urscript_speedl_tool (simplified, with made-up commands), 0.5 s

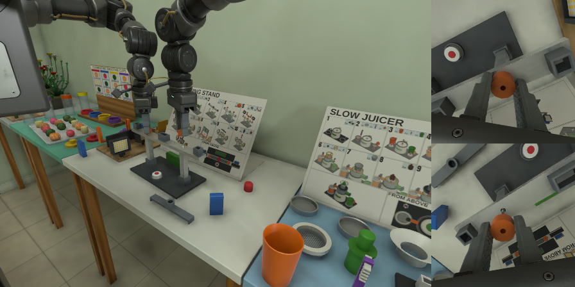R -96 243 639, 1 100 0, -51 0 86, 27. L -242 283 760, 0 100 1, -20 0 98, 27. Base. Camera 448, 1 41 91, 100 -2 0

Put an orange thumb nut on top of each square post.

right: speedl(in_tool([0.002, 0.000, 0.037, 0.00, 0.00, 0.00]), a=5)
right: rq_move(202)
left: speedl(in_tool([0.000, 0.000, 0.000, 0.00, 0.00, 0.00]), a=5)
left: rq_move(202)
set_base([0.000, 0.000, 0.000])
